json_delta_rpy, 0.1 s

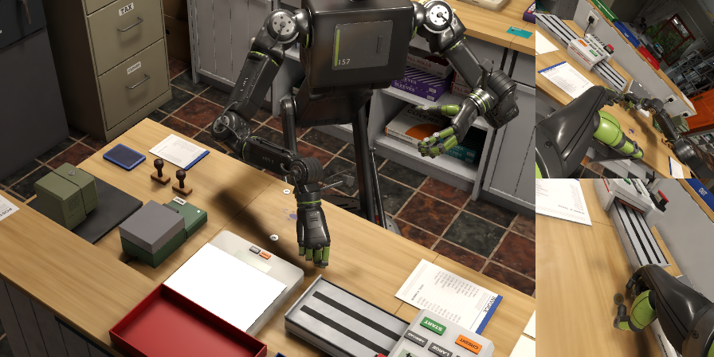R 599 -219 19, 0 0 -100, 100 1 0, 21, tips 17 22 106, 17 71 108, 6 44 75, -10 40 66, -21 39 60. L 456 56 283, -26 -92 -28, -96 21 21, 96, tips 15 12 123, 21 -106 124, 4 -106 125, -13 -107 122, -28 -104 102. Camera 1791 -547 1327, -75 13 -65, 16 99 0

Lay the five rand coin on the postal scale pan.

{"right": {"position": {"x": 0.6, "y": -0.6, "z": -1.2}}}
